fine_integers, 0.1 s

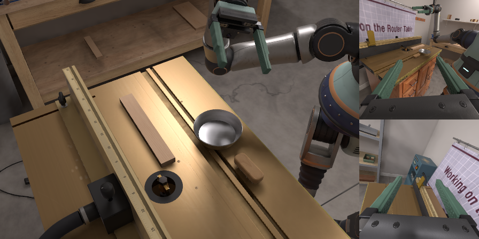R 377 -419 401, 91 35 -22, 40 -86 31, 80. L 436 113 236, -20 -98 -7, -96 18 22, 80. Camera 909 -382 824, -64 -20 -74, -28 96 -2
37731,-41924,40147,-22883,-8133,-19482,8000,43566,11319,23577,12272,-11955,8641,8000

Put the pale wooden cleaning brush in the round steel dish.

36290,-42061,38336,-24149,-8656,-17296,8000,43568,11324,23571,12274,-11956,8642,8000
